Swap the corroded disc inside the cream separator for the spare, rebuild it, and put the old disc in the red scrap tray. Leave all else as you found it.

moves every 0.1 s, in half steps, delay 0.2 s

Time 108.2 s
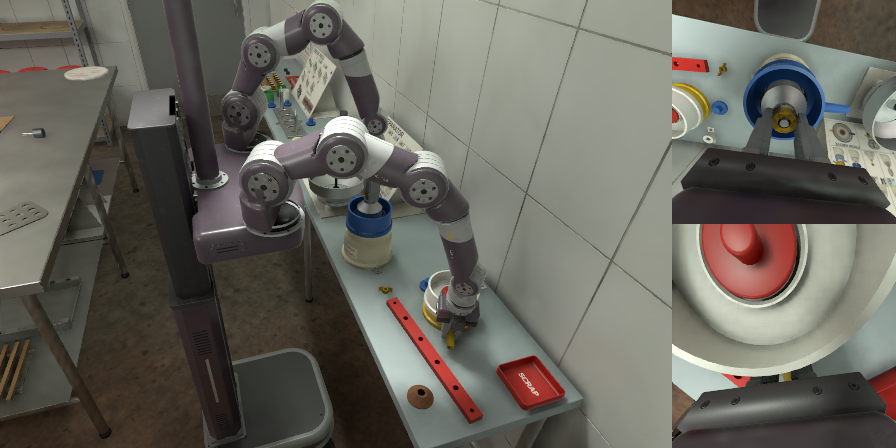C536 R578720435502599515598501483019e543601431 L527668520500600499490501600032e493550524

L495498503503606501500
L495498503503606501500
L495498503503608501500
L496498505503608501500
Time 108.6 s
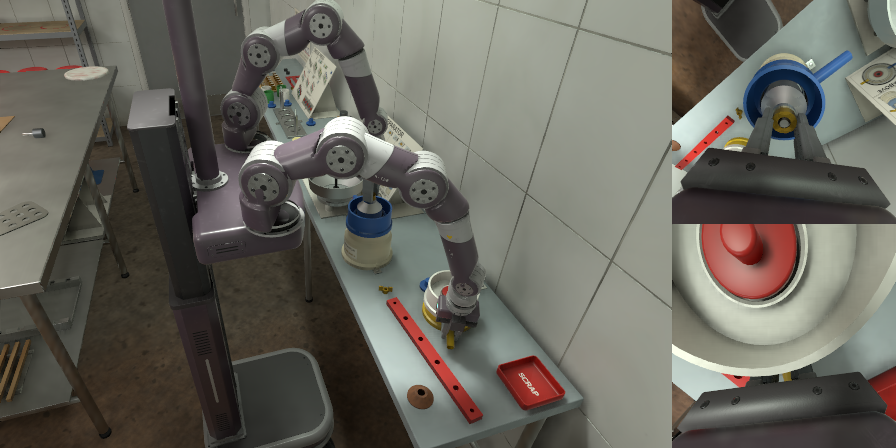C536 R578720435502599515598501483019e543601431 L527668520500600500565500576032e493550523

L496498505500606500500
L496498505500606500500
L496498505502608499500
L497498502502608499500
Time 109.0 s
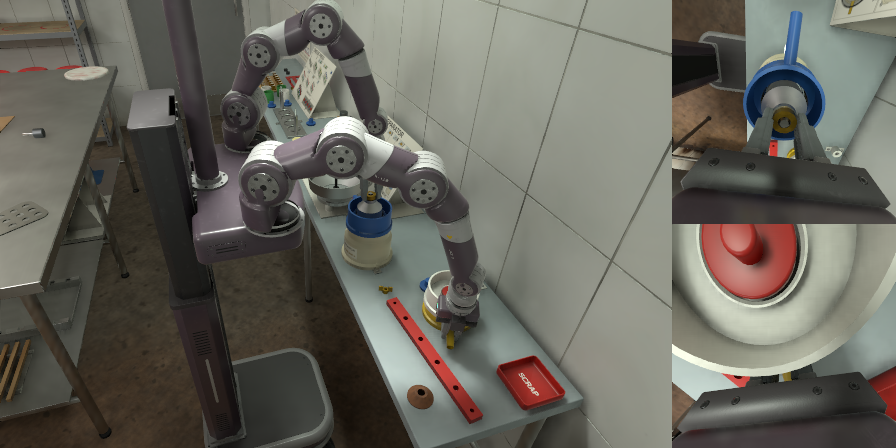C536 R577720435502599515599501483019e543601431 L527668520500600499600500505032e493550524

L498498504503606501500
L498498504503606501500
L498498504502606499500
L497498502502606499500
